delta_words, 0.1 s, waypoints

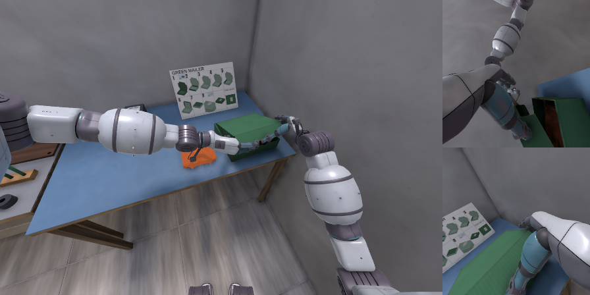R 244 500 544, -64 60 48, 60 0 80, 119, tips 9 -31 142, 31 144 147, 0 129 155. L 90 501 455, 59 45 67, -80 21 57, 119, tips 23 13 151, 30 -129 154, 6 -130 154. Base. Head 0 50. Camera 1456, 0 77 64, 100 0 0

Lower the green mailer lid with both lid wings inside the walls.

R left 2 down 1 tipaway 0 close 1t500500500i500500500m509493500 L right 2 away 1 tipaway 0 close 13t498496501i500499500m500500500 B500500500 E501500
